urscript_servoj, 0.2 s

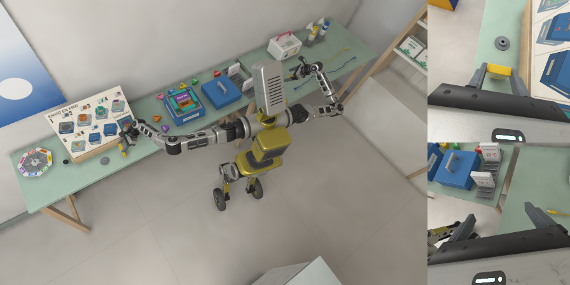R joints -13 75 37 113 -78 78 -22, 411 -371 236, 51 44 -74, 65 -76 0, 107. L joints 59 94 -79 68 -125 65 90, 257 804 94, -13 66 -74, 98 19 0, 49. Torso joints 436. Base. Camera -578 619 1509, 43 -22 -87, -32 -94 8
servoj([-0.2352, 1.3144, 0.6443, 1.9795, -1.3635, 1.3540, -0.3924]) # right
rq_move(6) # right
servoj([1.0240, 1.6450, -1.3804, 1.1792, -2.1737, 1.1432, 1.5664]) # left
rq_move(141) # left
set_torso([0.436])
set_base([0.000, 0.000, 0.0000])

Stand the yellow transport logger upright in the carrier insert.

servoj([1.0261, 1.6475, -1.3762, 1.1818, -2.1744, 1.1481, 1.5628]) # left
rq_move(164) # left
set_base([0.000, 0.000, 0.0002])
